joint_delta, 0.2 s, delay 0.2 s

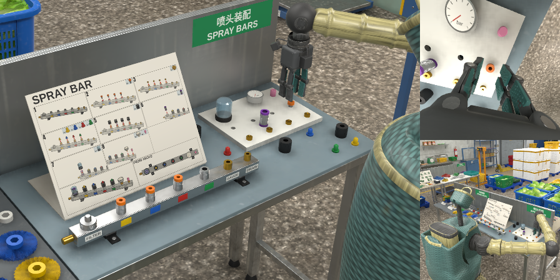R joints 96 67 90 104 -87 -95 44, 710 -437 68, 0 0 -100, -14 -99 0, 38. Torso joints 505. Base. Camera -344 1092 1050, 56 -63 -54, -72 -69 4

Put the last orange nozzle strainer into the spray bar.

R496501495500497507499500 B500500500
